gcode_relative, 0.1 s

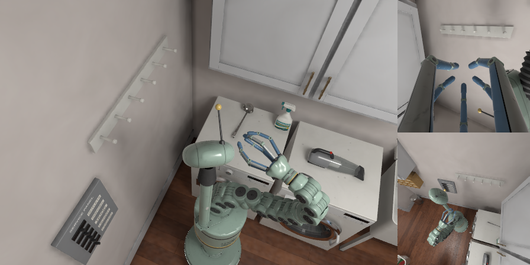R 31 -65 858, 91 40 6, -30 58 76, 47, tips 0 -30 191, 28 -9 191, 17 24 191, -17 24 191, -28 -9 191. Camera -459 339 1840, 50 -22 -84, -38 -92 1

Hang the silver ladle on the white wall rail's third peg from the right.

G91 G1 X17.3 Y1.1 Z-14.7 A-0.7 B3.1 C-2.6 S47.0
